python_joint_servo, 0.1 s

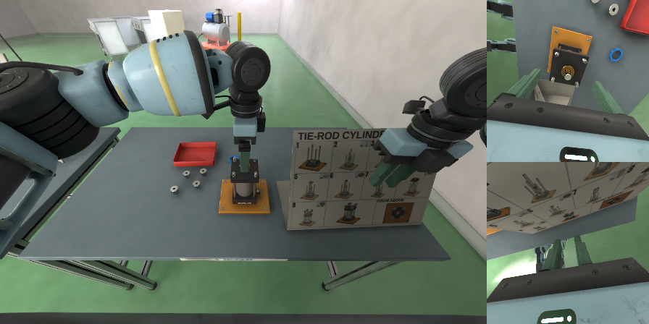R joints 113 64 -68 120 99 -107 -119, 417 -309 220, 0 1 -100, -7 -100 -1, 26. L joints 128 9 -90 79 101 -94 -20, 519 -2 210, 0 0 -100, 100 -1 0, 100. Torso joints 414. Base. Head 0 45. Camera 191 0 503, 71 0 -71, 0 -100 0
right.servo_j([1.979, 1.118, -1.185, 2.090, 1.733, -1.871, -2.082])
right.gripper.move(0.026)
left.servo_j([2.226, 0.161, -1.579, 1.383, 1.761, -1.636, -0.349])
left.gripper.move(0.100)
torso.move(0.414)
base.move(0.000, 0.000, 0.000)
head.move(0.005, 0.786)

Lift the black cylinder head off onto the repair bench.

left.servo_j([2.221, 0.162, -1.581, 1.386, 1.757, -1.631, -0.348])
